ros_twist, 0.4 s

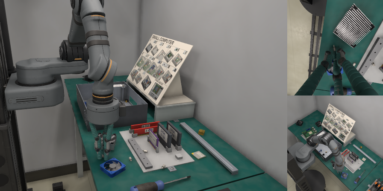R 256 -328 13, 0 -1 -100, 55 84 0, 12. Base. Camera 104 -1002 491, 37 86 -35, 93 -37 5

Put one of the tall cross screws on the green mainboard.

twist: {linear: {x: 0.007, y: 0.009, z: 0.060}, angular: {x: -0.06, y: 0.00, z: -0.06}}
gripper: {position: 0.009}
cmd_vel: {linear: {x: 0.000, y: 0.000}, angular: {z: 0.000}}
